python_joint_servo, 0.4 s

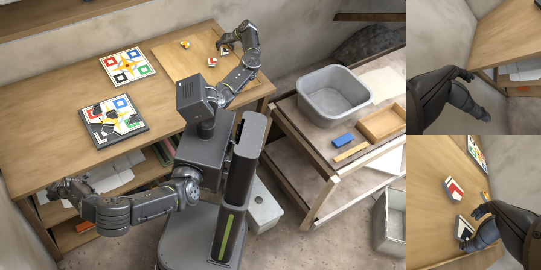R joints 108 116 -101 41 118 -73 -95, 126 -803 45, 5 -25 -97, 99 17 1, 59, tips 13 3 105, 20 75 105, 6 75 105, -8 34 55, -18 33 50. L joints -33 134 16 116 79 -25 56, 519 268 111, 0 -1 -100, -98 18 0, 79, tips 13 7 104, 20 -85 106, 5 -85 105, -8 -34 55, -18 -33 50. Torso joints 634. Base. Camera -92 844 1492, 10 -59 -80, -97 -25 6
right.servo_j([1.889, 2.023, -1.757, 0.718, 2.061, -1.267, -1.664])
right.gripper.move(0.059)
right.move_thumb(0.013, 0.003, 0.105)
right.move_index(0.020, 0.075, 0.105)
right.move_middle(0.006, 0.075, 0.105)
right.move_ring(-0.008, 0.034, 0.055)
right.move_little(-0.018, 0.033, 0.050)
left.servo_j([-0.568, 2.338, 0.276, 2.027, 1.385, -0.443, 0.985])
left.gripper.move(0.079)
left.move_thumb(0.013, 0.007, 0.104)
left.move_index(0.020, -0.085, 0.106)
left.move_middle(0.005, -0.085, 0.105)
left.move_ring(-0.008, -0.034, 0.055)
left.move_little(-0.018, -0.033, 0.050)
torso.move(0.634)
base.move(0.000, 0.000, 0.000)

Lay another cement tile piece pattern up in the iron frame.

right.servo_j([1.901, 2.013, -1.775, 0.699, 2.061, -1.261, -1.676])
right.gripper.move(0.051)
right.move_thumb(0.013, 0.008, 0.105)
right.move_index(0.020, 0.070, 0.105)
right.move_middle(0.006, 0.070, 0.105)
right.move_little(-0.017, 0.033, 0.049)
left.servo_j([-0.569, 2.338, 0.276, 2.027, 1.386, -0.444, 0.984])
left.move_index(0.020, -0.084, 0.106)
left.move_ring(-0.008, -0.034, 0.056)
left.move_little(-0.018, -0.033, 0.049)
